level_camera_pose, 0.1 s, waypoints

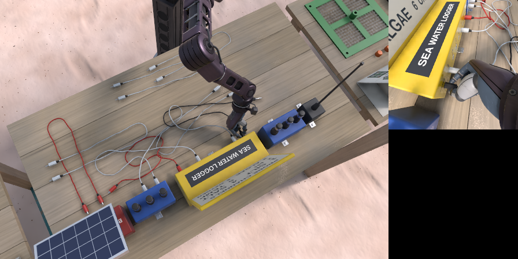R 254 1185 374, 56 73 -39, -82 42 -38, 2, tips 6 30 102, 13 51 106, 6 38 53, -8 36 47, -18 35 43. Base. Camera 1231, 5 95 31, 100 -6 0
R563796343556573461418542462002t500500500i500500500m500500500r500500500l500500500 B500500500

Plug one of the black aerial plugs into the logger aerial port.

R563796344556572460418542460008t501494500i500506499m500500501l501499500
